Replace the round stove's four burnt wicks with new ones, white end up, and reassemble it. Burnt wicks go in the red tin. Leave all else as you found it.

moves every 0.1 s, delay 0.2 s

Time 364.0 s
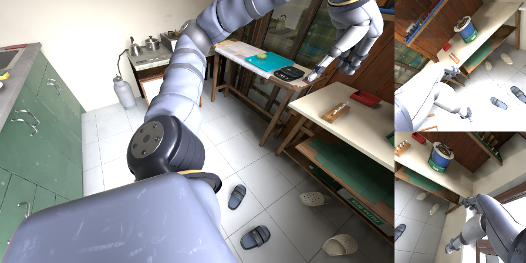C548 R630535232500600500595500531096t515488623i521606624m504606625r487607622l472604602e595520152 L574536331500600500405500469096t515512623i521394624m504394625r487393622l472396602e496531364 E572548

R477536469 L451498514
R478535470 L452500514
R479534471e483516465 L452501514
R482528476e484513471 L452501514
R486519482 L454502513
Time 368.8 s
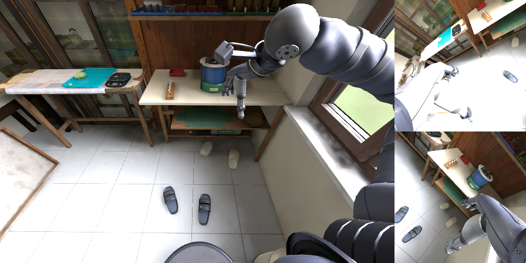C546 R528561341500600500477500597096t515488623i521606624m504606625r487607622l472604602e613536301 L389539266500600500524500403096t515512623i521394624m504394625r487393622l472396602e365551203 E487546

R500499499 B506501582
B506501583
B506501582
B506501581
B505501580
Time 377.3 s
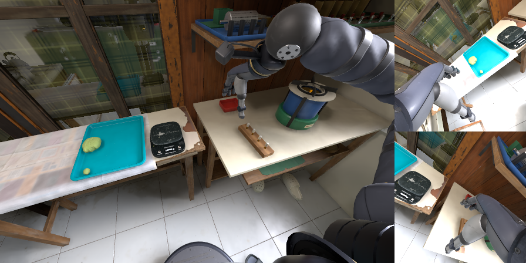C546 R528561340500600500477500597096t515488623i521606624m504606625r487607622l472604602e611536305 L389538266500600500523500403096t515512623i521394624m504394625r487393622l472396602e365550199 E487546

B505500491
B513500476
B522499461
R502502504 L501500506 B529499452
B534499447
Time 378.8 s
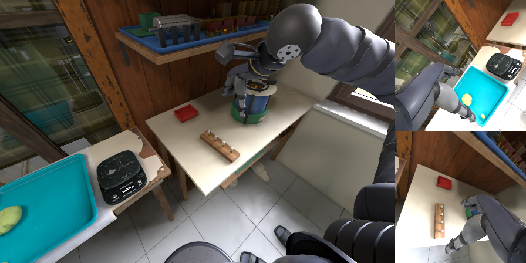C545 R528560341500600500477500597096t515488623i521606624m504606625r487607622l472604602e611536307 L389538266500600501524501403096t515512623i521394624m504394625r487393622l472396602e366551198 E487546

L501501510 B554498447
R501501502 L501500503 B558498443
B558497441
B555497442
B548498450
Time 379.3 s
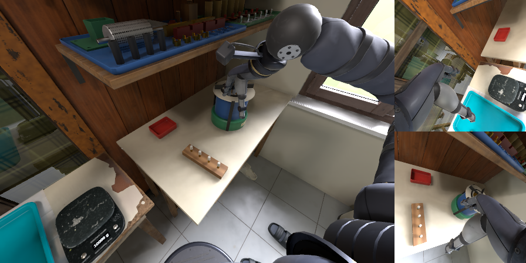C546 R529561340500600500477500597096t515488623i521606624m504606625r487607622l472604602e610536304 L390539266500600500523500403096t515512623i521394624m504394625r487393622l472396602e367550193 E487546

B539499461
B527499472
B513500486
R499497495 L500499493
hold
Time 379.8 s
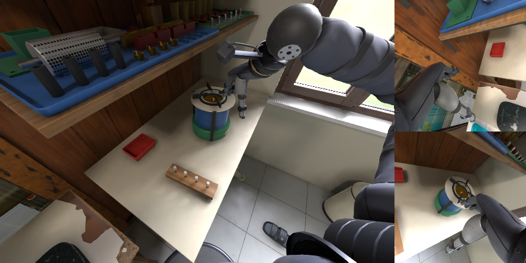C546 R529561340500600499477501597096t515488623i521606624m504606625r487607622l472604602e612536303 L390539266500600499523499403096t515512623i521394624m504394625r487393622l472396602e365550198 E487546

hold
L500500502
hold
hold
hold
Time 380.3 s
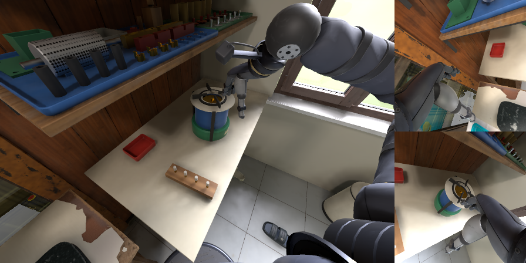C546 R528561340500600500477500597096t515488623i521606624m504606625r487607622l472604602e611536305 L389538266500600500523500403096t515512623i521394624m504394625r487393622l472396602e365550199 E487546

hold
hold
hold
Rm500497500
Ri498500500m500480498r500487501l500497502
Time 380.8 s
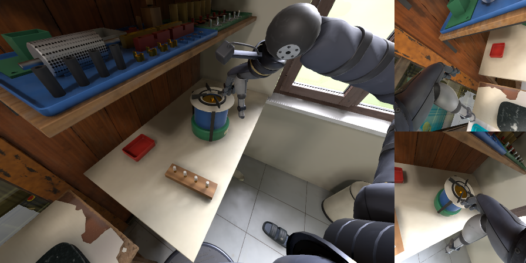C546 R528561340500600500477500597096t515488623i521606624m504606625r487607622l472604602e611536305 L389538266500600500523500403096t515512623i521394624m504394625r487393622l472396602e365550199 E487546

Ri496500500m500453483r500460494l502476507
Ri495500500m502444459r502439468l506444494
Rm503461454r503450451l507439465
Ri498500500m502485468r502476457l504463454
Rr501495478l501491465
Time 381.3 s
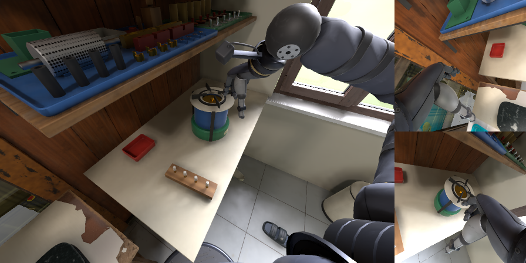C546 R528561340500600500477500597075t515488623i517605624m505550597r488552603l476560605e611536305 L389538266500600500523500403096t515512623i521394624m504394625r487393622l472396602e365550199 E487546

Rm500500496l500500488
Rt500501500i500498500r500500494l501501495
R500503506t500505501i500496501
R499507515t500506501i500495501
R497513526t500507502i500492502l500500499
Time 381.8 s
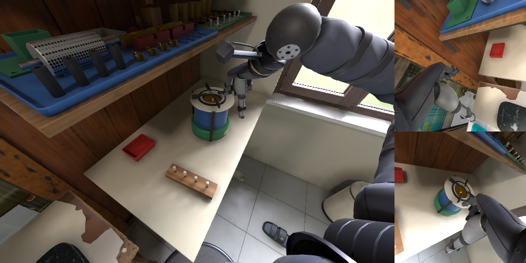C546 R528561341500600500477500597069t515490623i516603624m506544574r490540567l479539560e611536305 L389538266500600500523500403096t515512623i521394624m504394625r487393622l472396602e365550199 E487546

R495518534500499500500t500503501i500497501
R494520539
R493520541
R493518542e486505512
R494516543
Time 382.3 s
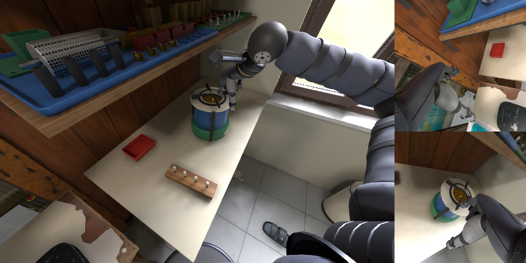C546 R526569358500600499476501597061t515495625i516598626m506544574r490540566l479539559e608540309 L389538266500600500523500403096t515512623i521394624m504394625r487393622l472396602e365550199 E487546

R496515543
R497514540
R499511531
R500508521501499500500
R499505511
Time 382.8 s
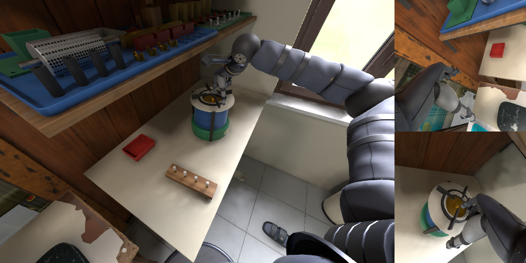C546 R523578382500600499476501597061t515495625i516599626m506544574r490540566l479539559e598544316 L389538266500600500524500403096t515512623i521394624m504394625r487393622l472396602e365550199 E487546

hold
hold
hold
hold
R501508500
R501517500t500502500i500497500
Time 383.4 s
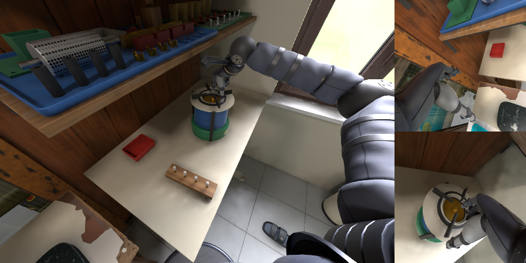C546 R523580385500600500475500597061t515495625i516599626m506544574r490540566l479539559e596545317 L389538266500600500523500403096t515512623i521394624m504394625r487393622l472396602e365550199 E487546

R500520500t500510500i500489500e502504499
R500517500
R500509500t499509499i499490499
Rt499501500i499490500
Rt500504500i500495500m500500499
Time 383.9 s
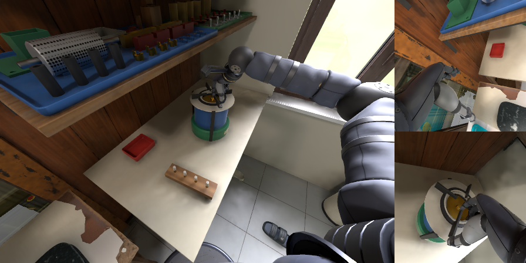C546 R523588385500600500475500597048t515503625i516588626m506544574r490540566l479539559e597547317 L389538266500600500523500403096t515512623i521394624m504394625r487393622l472396602e365550199 E487546

Rt501513500i501488500m500500497r500500497l501500498
Rt502522500i502484500
Ri501484499m500500497r500500497l501501497
R500500500t501523499i502480498m500500497r500500497
Rm500500497r500500497l501500498
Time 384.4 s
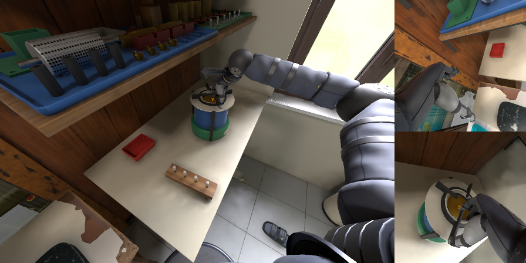C546 R523588385500600500475500597046t515505625i515586626m506544572r490540564l479539557e597547317 L389538266500600500523500403096t515512623i521394624m504394625r487393622l472396602e365550199 E487546

R500499500t501521498m500500497r500500497l500500498
R500494500m500500497r500500497l500500498
R500487499
R499484495500497501500i501479498m500500497r500501498l500501498
R498485488500493501500
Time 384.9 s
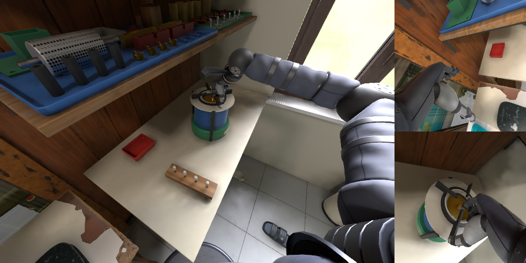C546 R523586384500600500475500597045t515505624i516586626m506544567r490539559l479540554e597546317 L389538266500600500523500403096t515512623i521394624m504394625r487393622l472396602e365550199 E487546

R496487474501490500500m500500497r500501498l500501498
R493488460501489500500
R489491452500489500500
R484494449500491500500m500501499r500502499l500501499e509494493
R477497449500494500500
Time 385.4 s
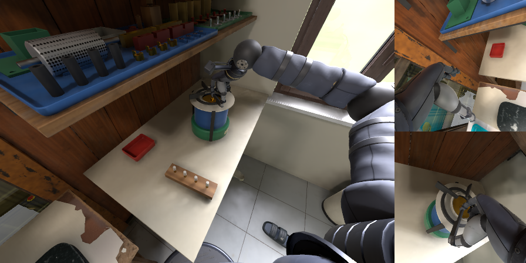C546 R520579371500600500460500592045t515505624i515586626m506544563r490540557l478541552e603545313 L389538266500600500523500403096t515512623i521394624m504394625r487393622l472396602e365550199 E487546

R471500453500496500500
R465504460500499500500
R460508469500502500500
R459513481499503500500
R459517492500503501500e460501519
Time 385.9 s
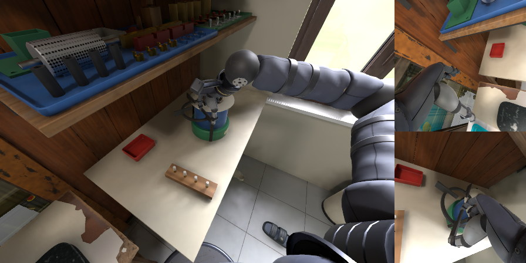C546 R505580346500600500453500588046t515505624i515586626m506545562r490542556l478542551e595542318 L389538266500600500524500403096t515512623i521394624m504394625r487393622l472396602e365550199 E487546

R461523504500504501500
R464527515500503501500
R469531525500502500500
R474534533
R478535537e477517506
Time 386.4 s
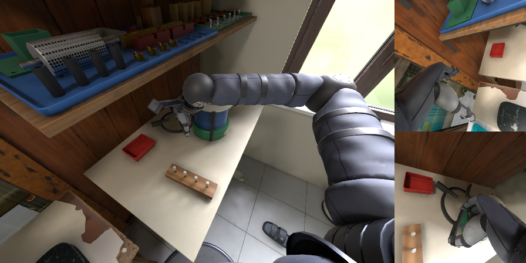C546 R484593347500600499458501591046t515505624i515586626m506545562r490542556l478542551e574547327 L389538266500600500523500403096t515512623i521394624m504394625r487393622l472396602e365550199 E487546

R482534539e480518503
R485534540502499501500e481520502
R487535541502498501500e481518501
R489535541501498501500
R490535541501498501500
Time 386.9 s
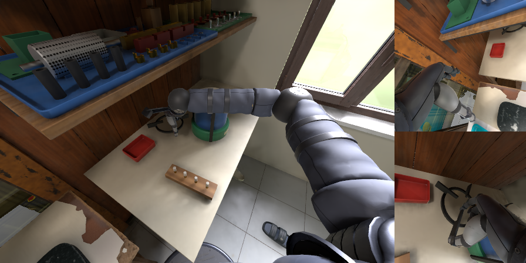C546 R473611365500600499459501591046t515505624i515586626m506545562r490542556l478542551e563556329 L389539266500600500524500403096t515512623i521394624m504394625r487393622l472396602e365551199 E487546

R491538539501497501500
R493537535502497501500
R496531525502497500500
R499523515
R501515507501499501500
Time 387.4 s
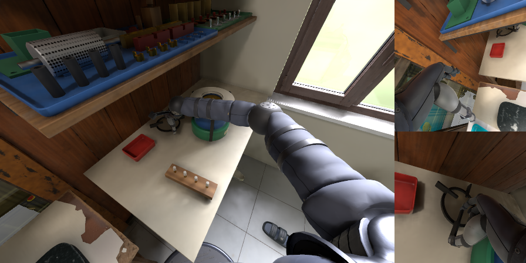C546 R467633387500600499454501589046t515505624i515586626m506545562r490542556l478542551e546569327 L389538266500600500523500403096t515512623i521394624m504394625r487393622l472396602e365550199 E487546

R501510502t501516500i501484499
R501505501t500505500i500495500
R500502500t500499500i500501500
Rt500498500i500502500
R501500500t500497500i500503500
